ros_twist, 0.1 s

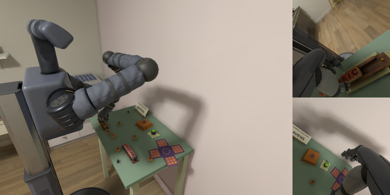R 437 57 417, 0 0 -100, 100 0 0, 96, tips 15 -12 123, 21 106 124, 4 106 125, -13 107 122, -28 104 102. L 325 284 54, 0 0 -100, 100 1 0, 18, tips 15 -24 124, 16 -70 126, 6 -44 74, -10 -41 64, -21 -40 58. Base. Camera 42 -777 795, 49 75 -44, 84 -54 2

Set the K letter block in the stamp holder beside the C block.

right_twist: {linear: {x: 0.000, y: 0.000, z: 0.000}, angular: {x: 0.00, y: 0.00, z: 0.00}}
right_gripper: {position: 0.096}
right_thumb: {thumb_x: 0.000, thumb_y: 0.000, thumb_z: 0.000}
right_index: {index_x: 0.000, index_y: 0.000, index_z: 0.000}
right_middle: {middle_x: 0.000, middle_y: 0.000, middle_z: 0.000}
right_ring: {ring_x: 0.000, ring_y: 0.000, ring_z: 0.000}
right_little: {little_x: 0.000, little_y: 0.000, little_z: 0.000}
left_twist: {linear: {x: -0.009, y: -0.255, z: 0.000}, angular: {x: 0.01, y: 0.02, z: 0.18}}
left_gripper: {position: 0.018}
left_thumb: {thumb_x: 0.000, thumb_y: 0.000, thumb_z: 0.000}
left_index: {index_x: 0.000, index_y: 0.000, index_z: 0.000}
left_middle: {middle_x: 0.000, middle_y: 0.000, middle_z: 0.000}
left_ring: {ring_x: 0.000, ring_y: 0.016, ring_z: 0.008}
left_little: {little_x: 0.000, little_y: 0.000, little_z: 0.000}
cmd_vel: {linear: {x: 0.000, y: 0.000}, angular: {z: 0.00}}
